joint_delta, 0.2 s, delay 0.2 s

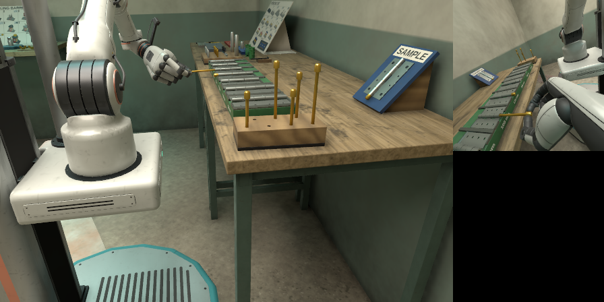R joints -88 49 71 -98 140 155, 302 519 853, 85 -6 -53, -7 -100 0, 0, tips 24 52 154, 26 79 156, 9 64 90, -14 60 80, -31 59 72. Torso joints 361. Base. Camera 244 -710 1118, 13 89 -43, 99 -16 -2

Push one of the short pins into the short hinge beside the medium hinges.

R509501496498493497500t502512495i502488494m500500500r500500500l501499501 B500500500
